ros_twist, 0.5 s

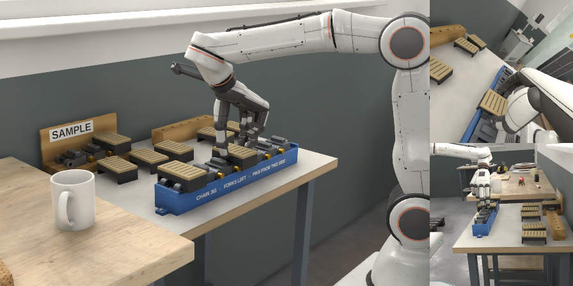R 521 38 96, 0 1 -100, -1 -100 -1, 57, tips 21 26 177, 34 104 178, 9 104 178, -15 61 79, -31 59 73. Base. Camera -295 1049 538, 63 -71 -32, -75 -66 2

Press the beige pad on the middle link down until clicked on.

twist: {linear: {x: 0.000, y: 0.000, z: 0.000}, angular: {x: 0.00, y: 0.00, z: 0.00}}
gripper: {position: 0.068}
thumb: {thumb_x: 0.001, thumb_y: -0.011, thumb_z: 0.000}
index: {index_x: 0.000, index_y: 0.011, index_z: 0.000}
middle: {middle_x: 0.000, middle_y: 0.013, middle_z: 0.000}
ring: {ring_x: 0.001, ring_y: -0.007, ring_z: 0.021}
little: {little_x: 0.001, little_y: -0.007, little_z: 0.018}
cmd_vel: {linear: {x: 0.000, y: 0.000}, angular: {z: 0.000}}
